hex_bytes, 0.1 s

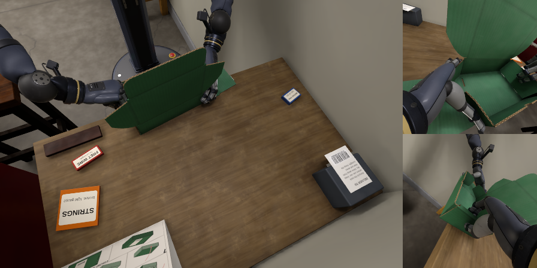R -206 578 339, 31 95 -6, 84 -24 48, 14, tips 14 35 123, 23 64 125, 5 64 124, -10 43 55, -23 42 51. L -12 595 439, -71 59 -38, -48 -2 88, 96, tips 15 36 106, 21 -130 107, 4 -131 108, -12 -131 104, -31 -125 84. Base. Camera 631, 4 92 39, 100 -5 0

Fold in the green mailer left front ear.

800800800800800800FEA8008008008008008008008008008008008008008008008008008008098027F8000800800800800800800800800800800800800800800800800800800
